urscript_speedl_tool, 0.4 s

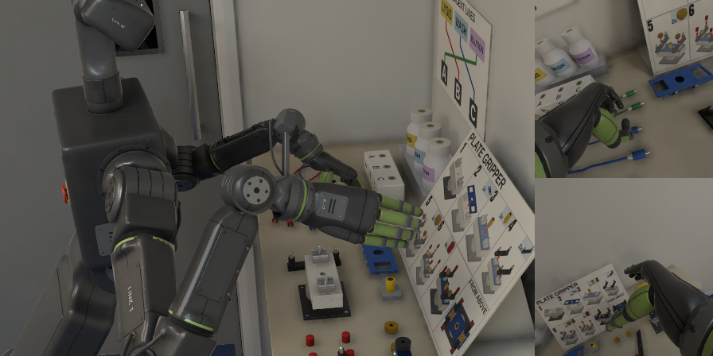R 129 623 1085, 50 54 68, 83 -5 -56, 96, tips 15 -12 123, 21 106 124, 4 106 125, -13 107 122, -28 104 102. L 111 930 1620, 2 94 -34, -99 -3 -15, 12, tips 18 -28 106, 18 -66 108, 6 -44 75, -10 -40 66, -21 -39 60. Base. Camera 967, -3 46 89, 100 6 0

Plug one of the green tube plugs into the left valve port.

speedl(in_tool([0.000, 0.000, 0.000, 0.00, 0.00, 0.00]), a=5) # right
rq_move(0) # right
set_thumb([0.000, 0.000, 0.000]) # right
set_index([0.000, 0.000, 0.000]) # right
set_middle([0.000, 0.000, 0.000]) # right
set_ring([0.000, 0.000, 0.000]) # right
set_little([0.000, 0.000, 0.000]) # right
speedl(in_tool([0.018, -0.014, 0.031, 0.00, 0.00, 0.00]), a=5) # left
rq_move(224) # left
set_thumb([0.000, 0.000, 0.000]) # left
set_index([0.000, 0.000, 0.000]) # left
set_middle([0.000, 0.000, 0.000]) # left
set_ring([0.000, 0.000, 0.000]) # left
set_little([0.000, 0.000, 0.000]) # left
set_base([0.000, 0.000, 0.000])
